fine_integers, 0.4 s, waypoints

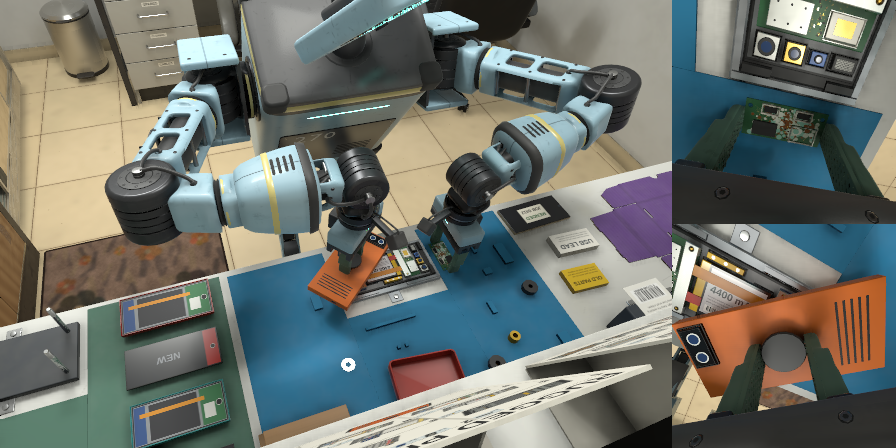R 426 -70 76, -1 -1 -100, 67 -74 0, 36. L 420 139 12, 0 -1 -100, -100 -3 0, 69. Base. Camera 882 -269 770, -60 22 -77, 30 95 4
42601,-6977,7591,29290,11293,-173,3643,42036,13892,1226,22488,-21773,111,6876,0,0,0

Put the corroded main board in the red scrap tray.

42516,-3123,7499,30909,5828,-113,0,42006,13914,1136,22475,-21762,71,5899,-5,-2,-2
